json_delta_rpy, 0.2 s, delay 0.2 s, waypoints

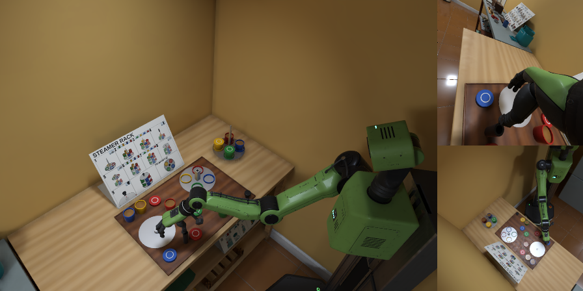R 695 -32 117, 0 0 -100, 95 30 0, 68, tips 15 5 124, 24 89 125, 6 88 125, -10 40 66. Base. Camera 462 619 1259, 7 -72 -69, -99 -14 4

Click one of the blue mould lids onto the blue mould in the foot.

{"arm": {"position": {"x": 0.3, "y": -2.0, "z": 0.0}, "rotation": {"roll": -0.3, "pitch": 0.1, "yaw": -0.2}, "thumb": {"thumb_x": 0.0, "thumb_y": -0.7, "thumb_z": 0.1}, "index": {"index_x": 0.0, "index_y": -0.4, "index_z": 0.0}, "middle": {"middle_x": 0.0, "middle_y": 0.4, "middle_z": -0.1}, "ring": {"ring_x": 0.0, "ring_y": 0.2, "ring_z": -0.6}}, "base": {"forward": 0.0, "left": 0.0, "turn_left": 1.3}}
